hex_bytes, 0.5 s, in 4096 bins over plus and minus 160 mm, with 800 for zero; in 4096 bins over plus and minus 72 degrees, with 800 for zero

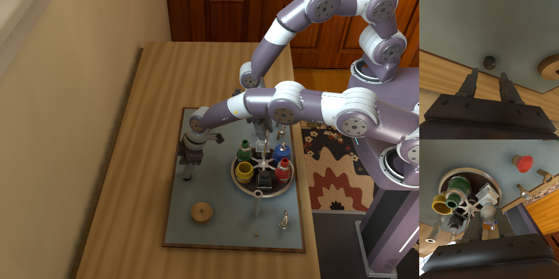R 158 936 848, 26 95 -17, 55 0 83, 33. L -111 1009 762, -30 95 -6, 20 0 -98, 48. Base. Camera 1873, -2 75 66, 100 3 0

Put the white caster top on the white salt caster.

80180880F7FC8067FACB98007FB8028008008007E3800800800
